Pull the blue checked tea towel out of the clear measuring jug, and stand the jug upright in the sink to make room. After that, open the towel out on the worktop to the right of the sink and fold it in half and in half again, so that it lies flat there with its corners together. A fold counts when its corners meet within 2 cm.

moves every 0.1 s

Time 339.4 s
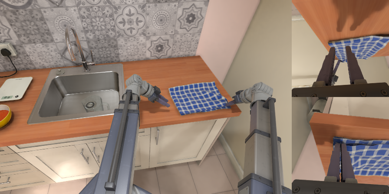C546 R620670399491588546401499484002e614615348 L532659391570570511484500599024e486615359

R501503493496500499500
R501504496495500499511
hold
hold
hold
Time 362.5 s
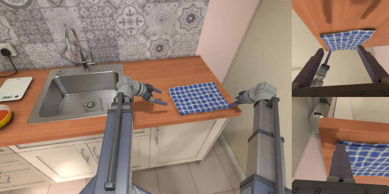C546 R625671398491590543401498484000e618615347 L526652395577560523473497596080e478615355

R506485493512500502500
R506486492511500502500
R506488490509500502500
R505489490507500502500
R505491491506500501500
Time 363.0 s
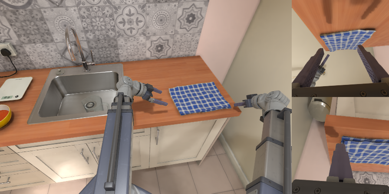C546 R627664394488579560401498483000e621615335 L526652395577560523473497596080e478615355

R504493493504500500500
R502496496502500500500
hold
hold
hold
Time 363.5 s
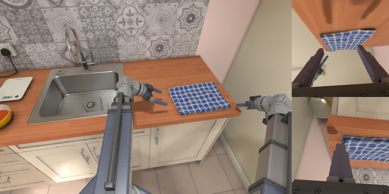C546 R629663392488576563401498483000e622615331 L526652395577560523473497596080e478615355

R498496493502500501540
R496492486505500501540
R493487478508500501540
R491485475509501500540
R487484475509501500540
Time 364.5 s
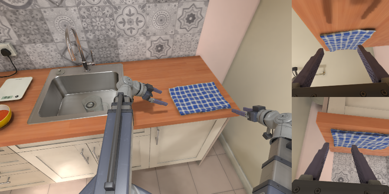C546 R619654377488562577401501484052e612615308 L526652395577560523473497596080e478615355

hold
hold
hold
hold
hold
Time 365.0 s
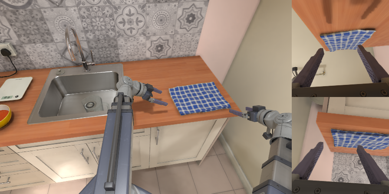C546 R619654377488562577401501484080e612615308 L526652395577560523473497596080e478615355

hold
hold
hold
hold
hold
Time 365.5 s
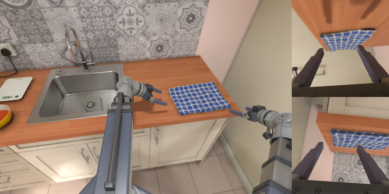C546 R619654377488562577401501484080e612615308 L526652395577560523473497596080e478615355

done
